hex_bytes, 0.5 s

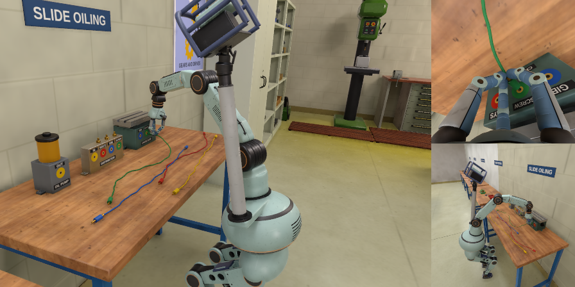R -304 500 1620, -8 100 3, -99 -8 -9, 1, tips 0 -2 147, 12 8 145, -7 4 148. Base. Camera 575, 2 32 95, 100 -5 0

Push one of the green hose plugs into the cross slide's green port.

7FD81F7FC6FD7867FECFE80082F7D37BD7D97C38427DB7B1800800800
